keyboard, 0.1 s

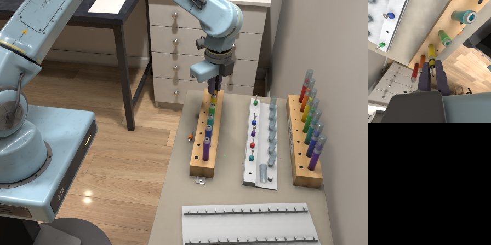R 88 554 760, 0 100 -1, -78 -1 -63, 10. Camera 684, 0 67 74, 100 -1 0

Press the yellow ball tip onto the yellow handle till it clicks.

> f3 x10
